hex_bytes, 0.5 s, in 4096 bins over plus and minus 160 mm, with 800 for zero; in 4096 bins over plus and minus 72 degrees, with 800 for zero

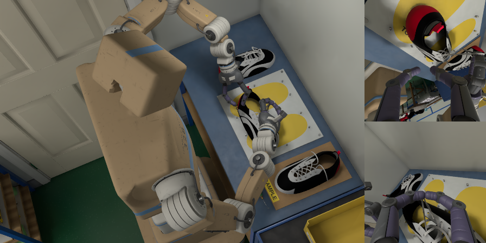R 157 1523 755, 24 39 89, 70 56 -43, 0, tips 0 -7 131, 0 6 132. L 25 1532 768, 21 83 -52, 92 -34 -18, 20, tips 0 18 146, 0 -18 146. Base. Camera 1660, -11 90 41, 99 12 0

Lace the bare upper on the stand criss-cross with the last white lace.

7D88437F1852A12969FFF800800800800800800800800800800800800D6F800800800800800800800800800
